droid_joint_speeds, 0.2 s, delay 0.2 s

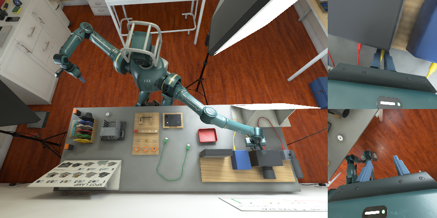R joints 4 123 13 106 127 -96 21, 339 -397 237, 0 0 -100, 0 -100 0, 60. L joints 120 67 90 39 71 62 104, 93 893 57, 5 37 -93, 52 -80 -29, 11. Torso joints 254. Base. Camera 525 491 1143, -30 -24 -92, -53 85 -4

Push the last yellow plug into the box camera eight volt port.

[-0.01, 0.00, 0.00, 0.00, 0.00, 0.00, 0.00, 0.46, -0.02, 0.02, 0.01, -0.05, -0.01, 0.01, 0.03, 1.00, 0.000, 0.000, 0.000, 0.00]
